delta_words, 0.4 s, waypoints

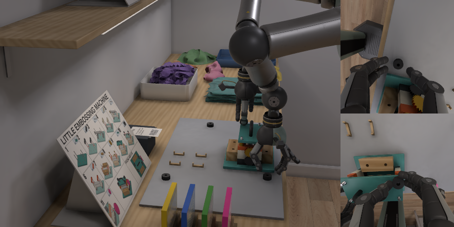R 260 631 1612, 0 100 0, 16 0 99, 22, tips 0 -18 144, 23 11 144, 0 22 147, -23 93 137. L 313 712 1399, 0 100 1, -100 0 -2, 40, tips 0 30 145, 23 -28 147, 0 -28 147, -23 -98 133. Base. Camera 765, 0 35 94, 100 1 0

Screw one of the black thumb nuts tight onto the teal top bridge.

R left 1 away 1 cw 55 close 15t500510497i500499500m500488497r500496503 L right 0 open 1t500500500i500500500m500500499r500495495 B500500500
